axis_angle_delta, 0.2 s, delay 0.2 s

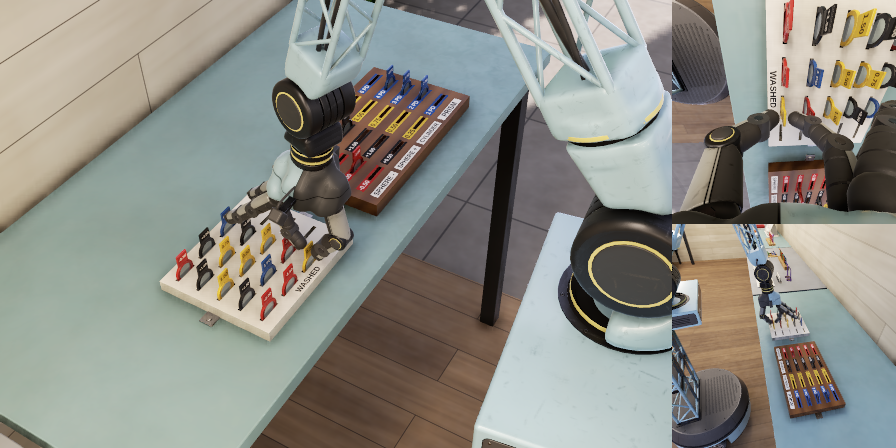R 524 -88 70, 10 -2 -99, 98 -14 11, 11, tips 0 -18 176, 30 123 159, 0 16 178, -30 123 159. Camera 69 738 996, 32 -65 -69, -91 -41 -4

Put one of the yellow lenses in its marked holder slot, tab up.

position: 0.1 -0.1 -0.1; rotation: 0.67 -0.75 -0.03 0.1; gripper: 0.3; thumb: 0.0 0.5 0.0; index: 0.0 0.2 -0.2; middle: 0.0 -0.5 0.0; ring: 0.0 0.2 -0.2
